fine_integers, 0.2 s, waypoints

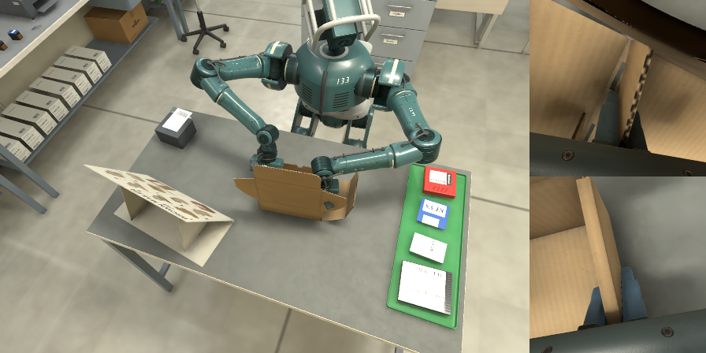R 481 -108 27, 44 4 -90, 10 -100 0, 10. L 473 97 15, 1 3 -100, 32 -95 -2, 3. Base. Camera 1046 216 1059, -49 -28 -83, -37 93 -9
48124,-10844,2687,-30355,-1464,-7001,951,47313,9651,1489,-30730,-5121,-183,299,0,0,0

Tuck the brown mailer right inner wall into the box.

48261,-10396,659,-30429,-1229,-7010,633,47056,9702,320,-30491,-4894,43,1817,-1,2,0
